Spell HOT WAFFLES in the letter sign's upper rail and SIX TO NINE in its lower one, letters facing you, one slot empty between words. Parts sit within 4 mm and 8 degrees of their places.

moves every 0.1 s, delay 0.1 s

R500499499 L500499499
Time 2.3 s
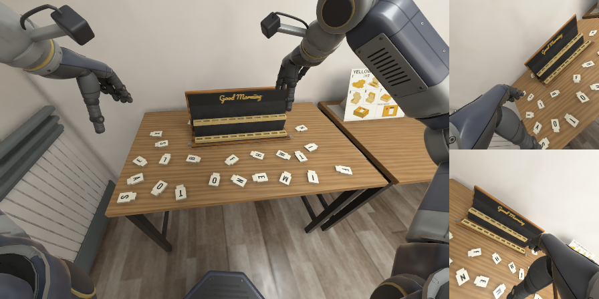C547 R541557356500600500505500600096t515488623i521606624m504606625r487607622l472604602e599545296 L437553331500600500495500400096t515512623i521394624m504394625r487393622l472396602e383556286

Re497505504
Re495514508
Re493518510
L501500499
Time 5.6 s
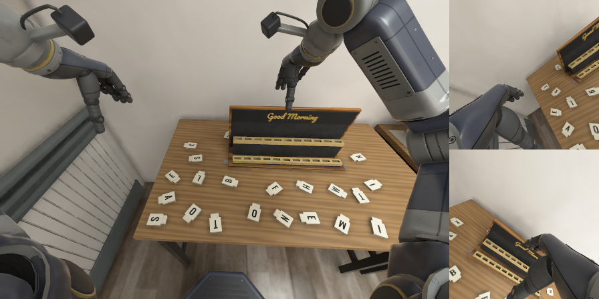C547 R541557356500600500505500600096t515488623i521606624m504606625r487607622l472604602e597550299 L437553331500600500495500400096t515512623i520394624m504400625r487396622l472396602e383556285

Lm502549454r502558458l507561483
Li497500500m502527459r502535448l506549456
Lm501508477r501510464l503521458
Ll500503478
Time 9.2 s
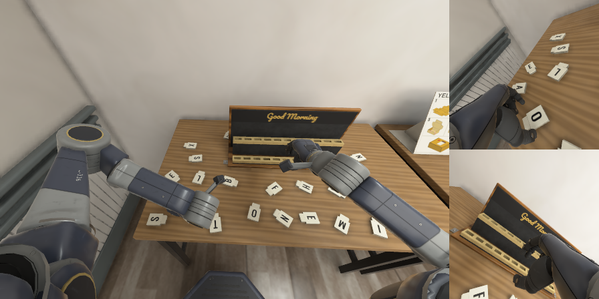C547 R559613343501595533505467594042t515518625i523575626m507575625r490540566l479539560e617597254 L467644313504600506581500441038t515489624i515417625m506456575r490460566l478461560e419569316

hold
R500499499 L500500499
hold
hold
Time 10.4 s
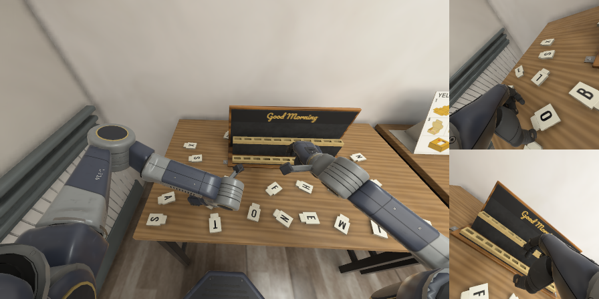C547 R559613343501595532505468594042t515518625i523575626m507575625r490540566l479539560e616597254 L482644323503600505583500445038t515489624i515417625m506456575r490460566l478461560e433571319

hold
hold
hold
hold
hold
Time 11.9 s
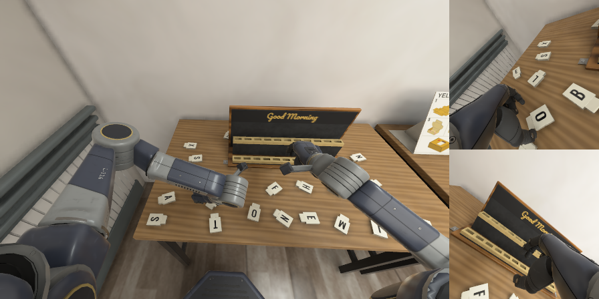C547 R559613343501595532505468594042t515518625i523575626m507575625r490540566l479539560e617597254 L486644325504600505583500444038t515489624i515417625m506456575r490460566l478461560e436570320

L502503501
hold
hold
hold
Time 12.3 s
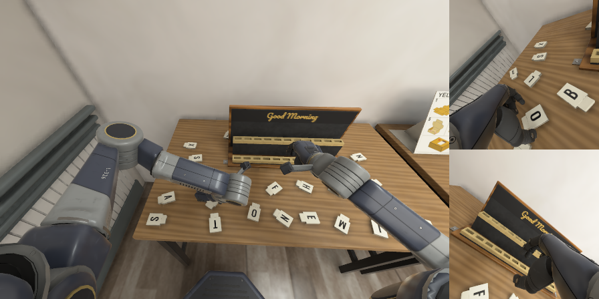C547 R559613343501595532505468594042t515518625i523575626m507575625r490540566l479539560e617597254 L487644326504600505582500443038t515489624i515417625m506456575r490460566l478461560e437570320

hold
L500505499
L500511499
L499514499
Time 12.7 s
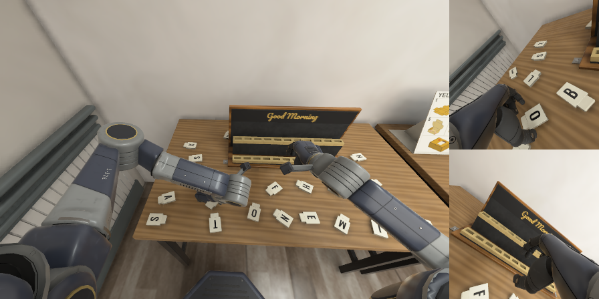C547 R559613343501595532505468594042t515518625i523575626m507575625r490540566l479539560e617597254 L488647326504600505582500443038t515489624i515417625m506456575r490460566l478461560e437572320

L499514498
L499511498
L499508499
hold
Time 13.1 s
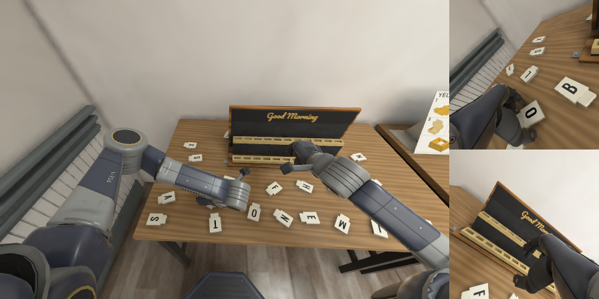C547 R559613343501595532505468594042t515518625i523575626m507575625r490540566l479539560e617597254 L487652325504600505582500443038t515489624i515417625m506456575r490460566l478461560e438575320

hold
hold
R499499500498502501500 Lt500491500i500509500
R498498500496505504500 Lt500488500i500512500
R497497501493509508500 Lt500497500i500502500
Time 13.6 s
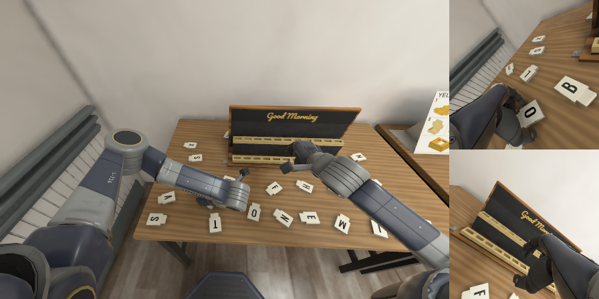C547 R559613343500595530508470595042t515518625i523575626m507575625r490540566l479539560e616597257 L487652326504600506582500443031t515485625i515421625m506456575r490460566l478461560e438575320

R496496502489513512500e494495525 Lt501491499i501508499m500500498r500500498l501500498
R494496503485517515500e491493533 Lt501484497i502515497m500500497r500500497l501500497
R491496503482521518500e487495537 Lt501482496i502517496m500500497
R488495503479524521500e483496538 Lt501483496i502517496m500500497r500500497l501500497
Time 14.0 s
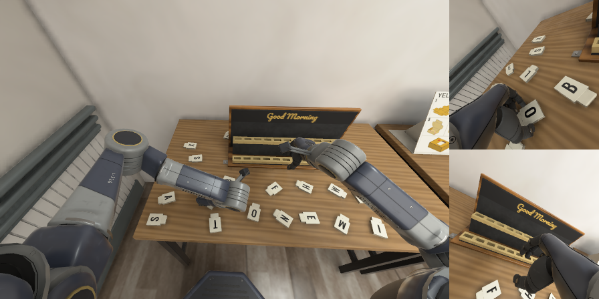C547 R557612344485598513534492594042t515518625i523575626m507575625r490540566l479539560e612595270 L487652326504600506582500443022t515479624i516427625m506456572r490460564l479461558e438575320

R486495504478526523500e481497534 Lm500500497r500500497
R483496505479525522500e484494529 Lm500500497r500500497l501500498
R481496504480523521500e493482523 L500498499m500500497r500500497l500500498
R479495504482522519500e500474518 L500491499
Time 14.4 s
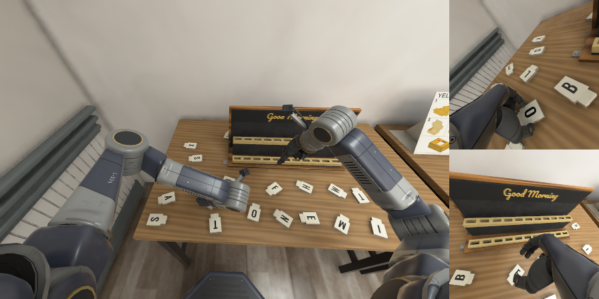C547 R549610345453588494561537570042t515518625i523575626m507575625r490540566l479539560e606591282 L487653325504600505582500443022t515478624i516427625m506456568r490460561l479461555e438575320

R477495504483520517500e496480517 L501480501501502499500m500500497r500499497l500499498
R474494504484518516500e491490517 L506464508503509498500e493474501
R472493504486517515500e490491515 L513450517505518496500m500500497r500499498l500499498e489462501
R472493504489514512500e489494514 L521443525507528493500e480456497
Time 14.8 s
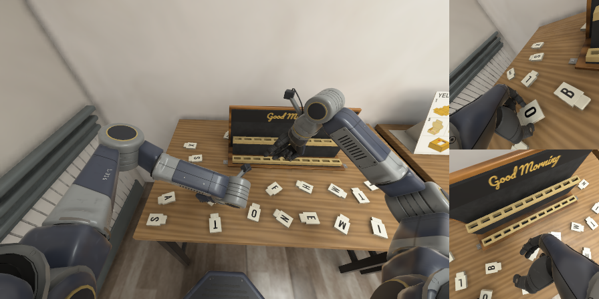C547 R537607347429570491563568537042t515518625i523575626m507575625r490540566l479539560e604584290 L490640328507599508576500435022t515478624i516427625m506456565r490459558l479460552e435564320

R473494504491511510500e487499513 L526441531509535492500e472457492
R475495503494508507500 L527445534510537492500m500499499r500499499l500499499e466466488
R478496502496506505500 L526453533510536492500e464475485
R479499501497504504500 L519466525508528493500
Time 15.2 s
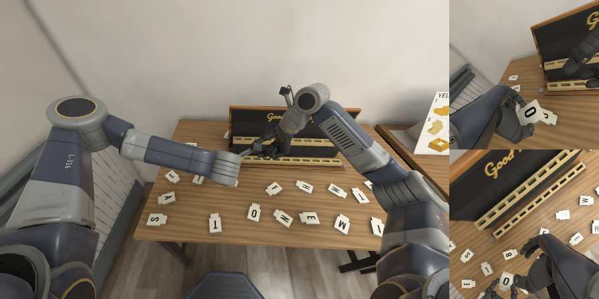C547 R526605349420559495558580518042t515518625i523575626m507575625r490540566l479539560e598585295 L502616343524596513533504406022t515478624i516427625m506455563r490459557l478459551e422549316

R479501500498502502500 L512479516506518495500r499498499
R481502499499501501500 L506490508503508497500
R483504498 L502497502501502499500
R487503497 L500500499
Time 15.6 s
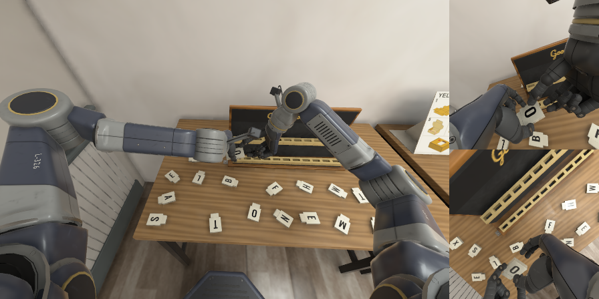C547 R517605350418556496556582514042t515518625i523575626m507575625r490540566l479539560e594585298 L507608349532594513511510401022t515478624i516427625m506455563r490457556l478458551e417547313

R492502497
hold
R499500499
hold
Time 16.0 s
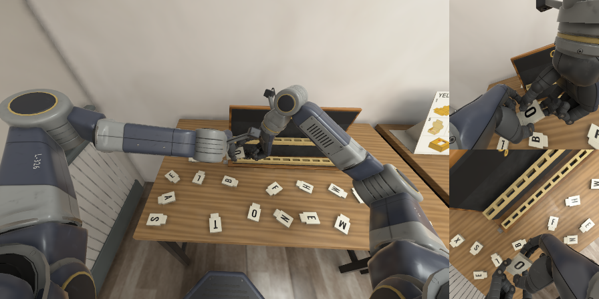C547 R514606349418556496555582514042t515518625i523575626m507575625r490540566l479539560e593586299 L507608349532594513511510401022t515478624i516427625m506455563r489457556l478458551e417547313

hold
hold
hold
R500499498 L501500499
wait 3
Rt502516500i498491500m497492500 Lt502483496
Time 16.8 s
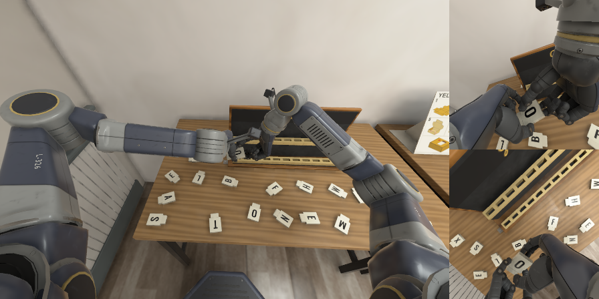C547 R514606349418556496555582514042t515518625i523575626m507575625r490540566l479539560e593586299 L508608349532594513511510401022t515478624i516427625m506455563r489457556l478458551e417548314

Rt503525498
Rt503525497
Rt502518496m500498500
Rt501510497i499497499
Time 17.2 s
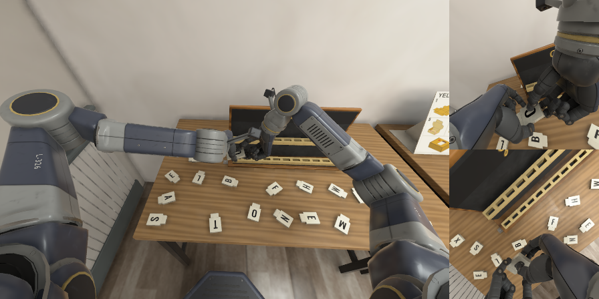C547 R514606349418556496555582514008t518545622i522567626m504568626r490540566l479539560e593586299 L508608349532594513511510401022t516478624i516427625m506455563r489457556l478458551e417548314

Rt501509496i498495498
Rt501512494i498494498m500498499
Rt501515492i499492498
Rt501517491i500491498m501496499
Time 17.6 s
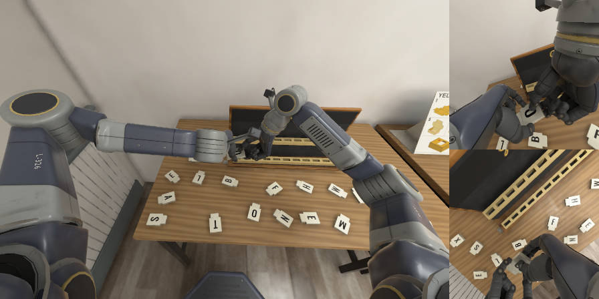C547 R514606349417556496555582514005t518548621i520568625m504569626r490540566l479539560e593586299 L508608349532594513511510401022t516478624i516427625m506455563r489457556l478458551e417548314

Rt501518489i501489497m501495498
Rt501520489i502486497m501493498
hold
Lt501487498i500512498
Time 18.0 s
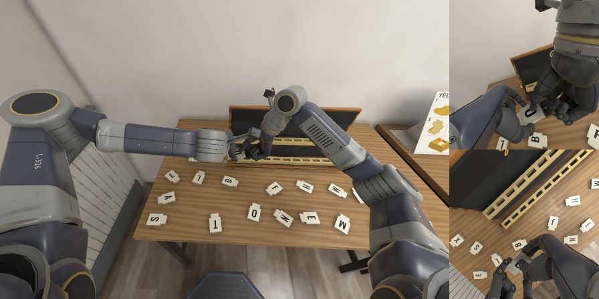C547 R514606349418556496555582514004t518550620i523568626m505569626r490540566l479539560e593586299 L508608349532594513511510401022t516478624i516427625m506455563r489457556l478458551e417548314

R500498499 L499499499t500496499i500504499
L499498499t500501500i501499500
R500497499 Lt500502500i501498500
R501497499 L500498498t500503500i500497500
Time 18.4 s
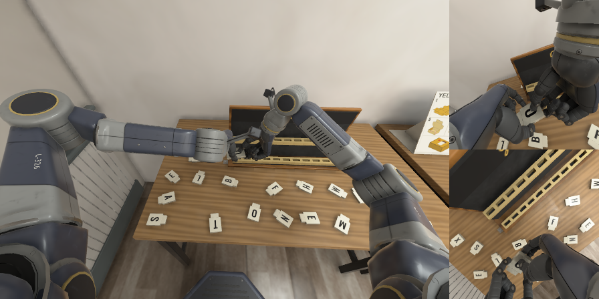C547 R514605349418556496556582514004t518550620i523568626m505569626r490540566l479539560e592586299 L508608349532594513511510401025t517480624i517425625m506455563r489457556l478458551e417547313

R504497499 L499495498t500504500i500496500
R507496499t497502499i497496499m498496499 L498491498t499508500i499492500m500501505r500502504l500501504
R510496499t496503499i496493498m498495498 L497487497t499507500i499494500m500501506r500501503l500501503e495490496
R513496500501499500500t496505498i496491497m498493498 L496485497m500500506r500502506l501502505
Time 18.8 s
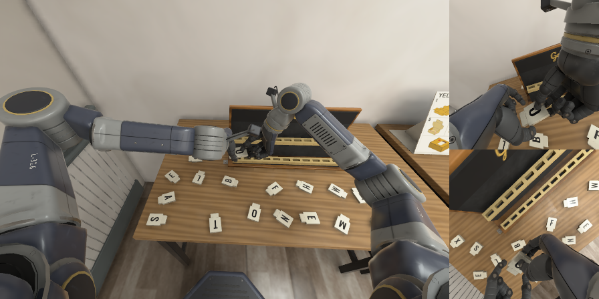C547 R517604349418557496556582514006t517548621i520568626m503569626r490540566l479539560e594585298 L507604348532594513511510401036t516487624i516417625m506456567r490458559l478459553e416545312

R514497501503497498500t497508496i498490497m499493497e508494496 L495488499499501501500m500500506r500501504l500500503
R514499502504495495500t499513494i501490497m501493498 L494492502499502502500m500500505r500500504l500499503
R516502504507491492500t500516491i503489497m503494498 L492497506499502503500r500500502l500500502
R519503505511488489500 L490502510499503504500m500500502r500500502
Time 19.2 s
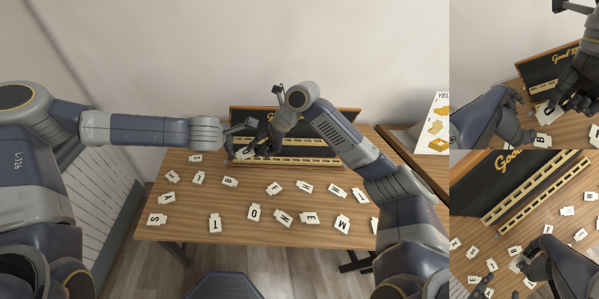C547 R524604351422562493559577525005t515547621i519566625m503567625r490540566l479539560e597583296 L504601350529595511509509401038t516489624i515417625m506456573r490459564l478460557e414543311

R524504506515484485500 L486507515498504505500r500500502
R529505507517480482500t499507497i501499500m500499500 L481511520497505506500r500500502l501500501
R532506508518478480500t500510496i501499501m499499500e517488488 L476514526498505506500e489505495
R533506508520477479500t500513495e520489484 L471518531498505506500r500501501l501500501e488506495
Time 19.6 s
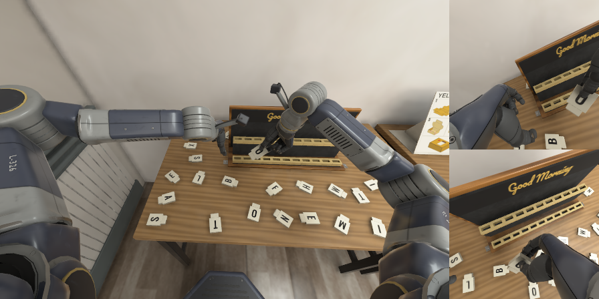C547 R537608354444582492564549559006t515548621i522568626m504570626r490540566l479539560e603578292 L496606359522597506501506400038t516489624i515417625m506456574r490459566l478460559e409544309

R534506507520477479500t501516494i500495500m499495499e521494479 L467522534498505506500l500501501e491511497
R534507507520477479500t501515493i499491498m500492497e521498475 L464526538498504506500l500501501e491516498
R534507507520477479500i498489497m501489496e522501471 L460530542499504505500e493520500
R534508506520477480500e521504467 L457533545499503504500e496524503
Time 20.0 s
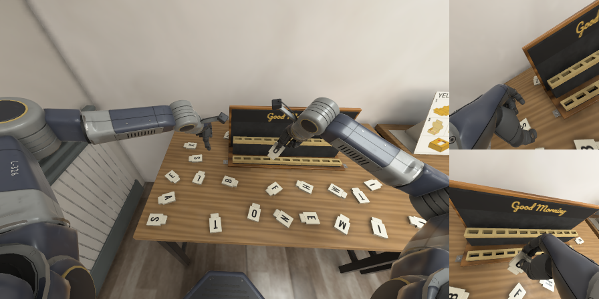C547 R554612358475597505546508588004t516551621i521570627m503570626r490540566l479539560e613577281 L480618376513599501494502400038t515489624i515417625m506456574r490460566l478461560e405550308

R532508506519478481500e519505465 L456534546499503504500e500527504
R529507505517481483500t499500498m501496499 L457535545500503503500
R523507506514485486500t499500497m502494499 L462534540500501502500
R518507508511488489500t499502496m502493498 L468531533500501502500
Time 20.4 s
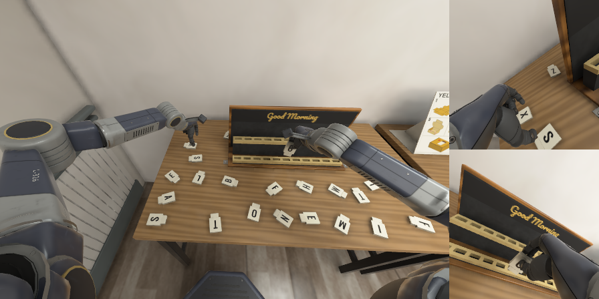C547 R568615362497597525516475596006t515547621i520567626m504568626r490540566l479539560e620579266 L461633396509600499490500400038t515489624i515417625m506456574r490460566l478461560e407563310

R513508511507492493500t501508494m501493497 L476527524
R508508513504495496500t503514493m500495497 L484523516e512518505
R504506511502498498500t504519493m499497498 L492516508501500501500
R501503507 L498508502
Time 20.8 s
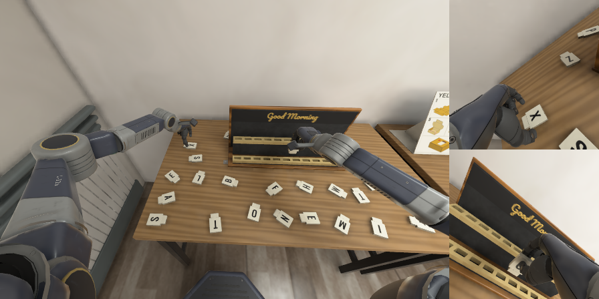C547 R572619368502595532505468595004t516548620i520567626m505567625r490540566l479539560e620581264 L453644404507600499489499401038t515489624i515417625m506456574r490460566l478461560e411572311

R500501502 L500502499
Rt500503500m499499501
R499499499t500503500m499498501
Rt501505499m499496501
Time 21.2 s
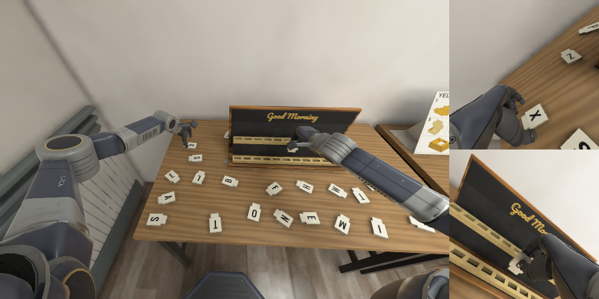C547 R572619369502595532505468595006t515547622i520568626m504569626r490540566l479539560e620582265 L453645405506600499489500401038t515489624i515417625m506456574r490460566l478461560e411572312

Rt502509496m500495499
Rt503513493m501495498
Rt503514491i502498499m501496497
Rt503516489i502496499m502497497
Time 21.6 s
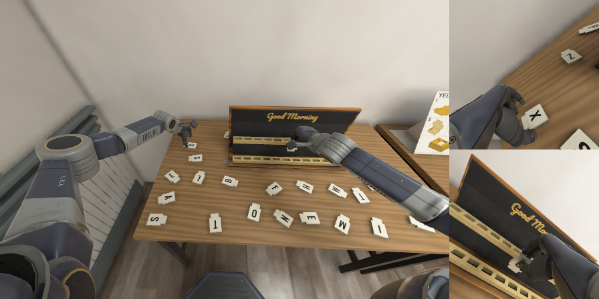C547 R572619369502595532505468595004t517549621i521569626m504568626r490540566l479539560e620582265 L453645405507600499489500401038t515489624i515417625m506456574r490460566l478461560e411572311

Rt503516488i502493497m501497496 L500499499
Rt502515490i500488497m501495496
Rt501514493m500492497
Rt500513496m499490498
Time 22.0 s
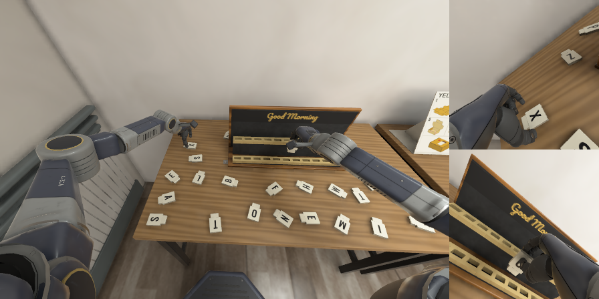C547 R572619369502595532505468595003t518552618i523571626m505570624r490540566l479539560e620582265 L453645405507600499489500401038t515489624i515417625m506456574r490460566l478461560e411572312

hold
hold
hold
hold
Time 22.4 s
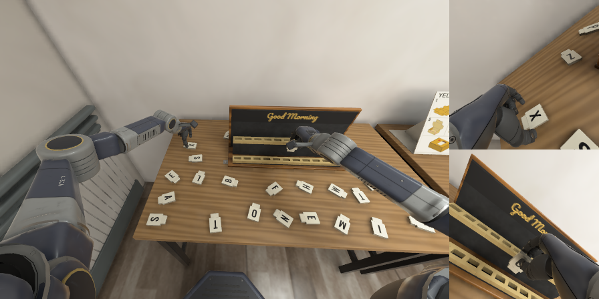C547 R572619369502595532505468595004t517551621i523571626m504569625r490540566l479539560e620582265 L453645405507600499489500401038t515489624i515417625m506456574r490460566l478461560e411572312

R500504500499495500500 L500502499
R501509501498491499500e503490499 L500505499
R501516501498492499500e501494501 L500508499
R501522500499494500500e499503500 L500510499
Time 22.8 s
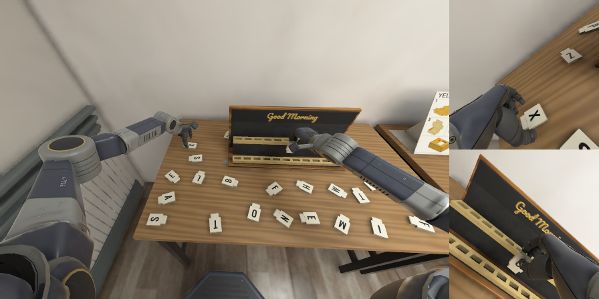C547 R572624370500595530496470595004t517551621i523571626m504569625r490540566l479539560e620579265 L453647405507600499489500401038t515489624i515417625m506456574r490460566l478461560e412574312

R500524500499496500500 L500510499
R500523499 L499509499
R499519499 L499508498
R499515499 L500506498
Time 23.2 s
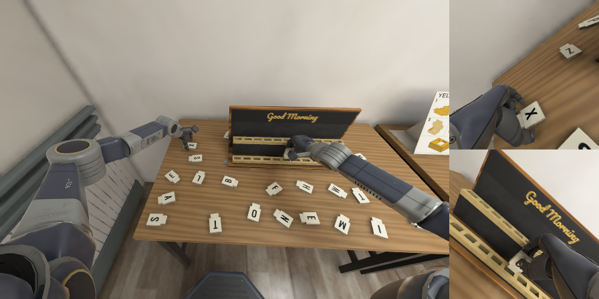C547 R572634370499596529492471595004t517551621i523571626m504569625r490540566l479539560e619585264 L453652405507600499489500401038t515489624i515417625m506456574r490460566l478461560e413576312

R499512499 L500503499
R500510499 L500502499
R500505499
hold
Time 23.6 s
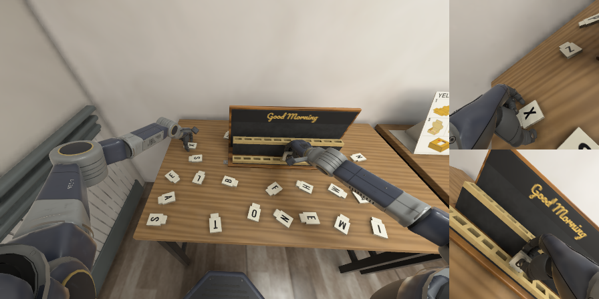C547 R572638370499596529492471595004t518551620i523571626m504569625r490540566l479539560e618588264 L453653405507600499489500401038t515489624i515417625m506456574r490460566l478461560e414577312

Lt499500500
hold
Rt498500499i500491498m500499500 Lt500496500i500505500
Rt499500500i500497500 Lt500488500i500512500
Rt500499500i500501500m500501500
R500499499t500499500i500503500m500502500 Lt500494500i500505500m500500499r500500499l501500499
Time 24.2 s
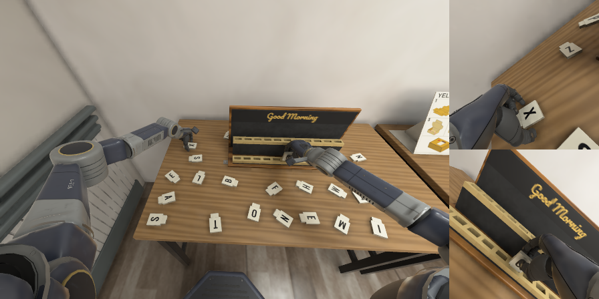C547 R572638370499596529492471595006t517549621i523571626m504569626r490540566l479539560e618588264 L453653405507600499489500401028t515483624i515424625m506456574r490460566l478461560e414577312

R500497499t500498500i500504500m500503500 Lt501489498i501511498m500500497r500500497l501500497
R499491500t500497500i500504500m500504500 Lt501483497i502516497
R499485500t499476503i500510500m501511500 Lt501485497m500500497r500500497l501500497
R499482499t498474503i501506499m501508500e504484504 Lt501484497i502517497m500500497r500500497
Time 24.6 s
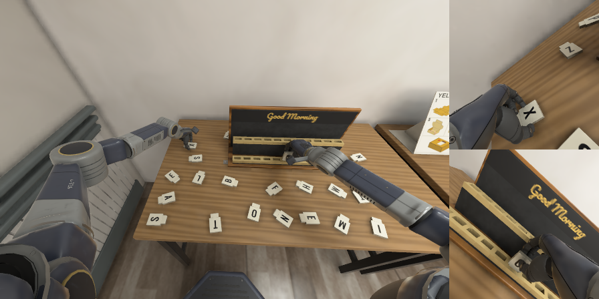C547 R572636370499596529492471595014t517546621i523576626m504574626r490540566l479539560e619586264 L453653405507600499489500401022t515479624i515427625m506456572r490460564l479461557e414577312

R498482498t498479502i501501499m502503499e503486504 Lt501483496i502517496m500500497r500500497l501499498
R492487498499500501500t499490501i501496500m501497500e500493506 Lm500500497r500500497l500500498
R484491497499501501500t500495500i500495500m501495500e497499509 L500499498m500500497r500499497l500500498
R474492495498503501500e494502514 L500493498
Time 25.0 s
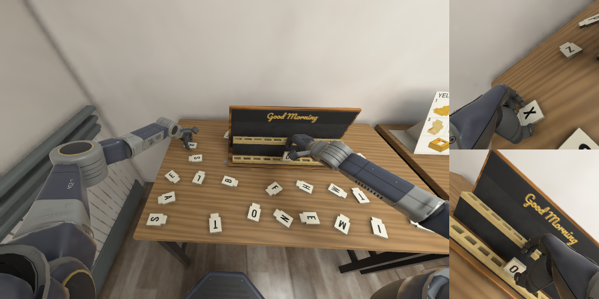C547 R570629369498596528493472596043t515520624i524578626m506578625r490540566l479539560e619582266 L453652405507600500489500401022t515479624i516427625m506456568r490460560l479461554e413577312

R465490493497504502500 L500484497500500499500m500500497r500499497l500499498
R456489491495506504500 L502476493501499498500
R448487489493508505500e479502537 L505474487502497497500
R443486489492511506500e471499545 L510477479502494494500m500499498r500499499l500499499
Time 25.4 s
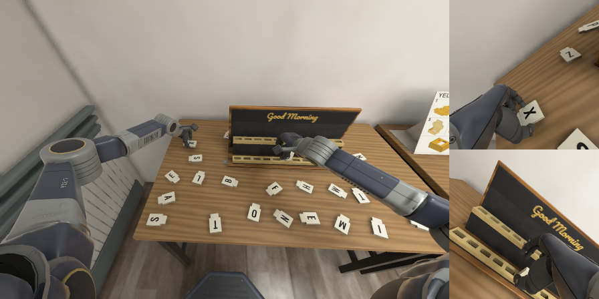C547 R553625366495597522502478597042t515519624i523575625m506575625r490540566l479539560e613584278 L454645403509600500490501400022t515479624i516427625m506456564r490459557l478460552e408571310

R442486489490513507500e463496549 L515481472503492491500
R444487490488515508500e459495547 L519482464505490489500
R448487491487516509500e455495542 L522481458505488488500r500498499l500499500
R453488491486517510500e455495535 L525480455505487487500
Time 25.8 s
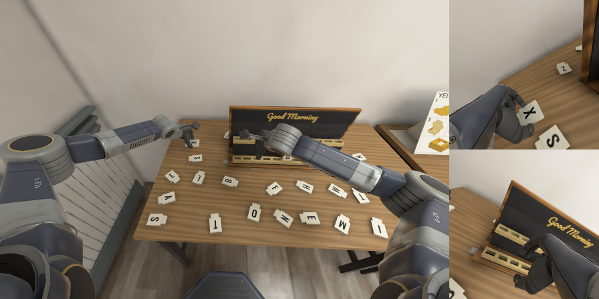C547 R528619361487599508524495597042t515519624i523575625m506575625r490540566l479539560e596582298 L462636390521597509505508400022t515479624i516427625m506455563r490458556l478459551e398566303

R458489491485519511500e456496528 L527481454505487486500
R463491493483521512500e459498522 L527483454506487486500
R467492494483522512500 L526484455506487486500
R473494495483521512500 L526486456505487486500
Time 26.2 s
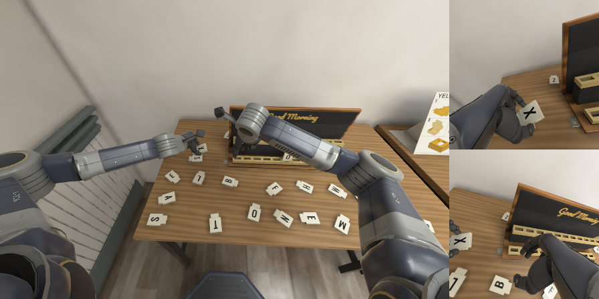C547 R509615358469595491551524583042t515519624i523575625m506575625r490540566l479539560e578581308 L474628371538589524526514405022t515479624i516427625m506455563r490457556l478458551e392577295

R479495495484520512500 L524488459505488487500e507536493
R485497496486517510500 L521491466504490490500e511529498
R488499497489514508500 L517494472503492492500e511523500
R488503496492510506500 L512497481502495494500
